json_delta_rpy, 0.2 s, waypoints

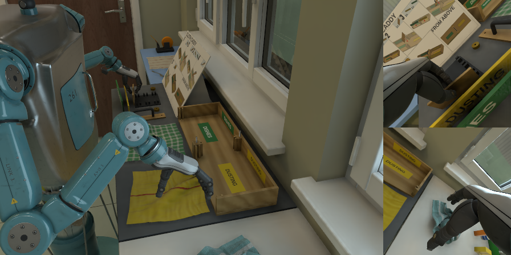R 426 -239 189, 0 0 -100, 100 0 0, 96, tips 15 -12 123, 21 106 124, 4 106 125. L 168 672 55, 7 1 -100, -99 -12 -7, 12, tips 16 -33 124, 21 -61 125, 4 -60 126. Base. Camera 445 -845 735, 1 86 -51, 100 -2 -2

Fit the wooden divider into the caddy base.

{"right": {"position": {"x": 0.2, "y": 0.1, "z": -0.2}}, "left": {"position": {"x": 0.0, "y": 0.0, "z": 0.1}, "rotation": {"roll": 0.1, "pitch": 0.1, "yaw": -0.5}, "grip": 0.00, "thumb": {"thumb_x": 0.0, "thumb_y": -4.8, "thumb_z": 0.0}, "index": {"index_x": 0.0, "index_y": 9.1, "index_z": 0.2}, "middle": {"middle_x": -0.1, "middle_y": 7.2, "middle_z": -0.9}}, "base": {"forward": 0.0, "left": 0.3, "turn_left": 0.0}}
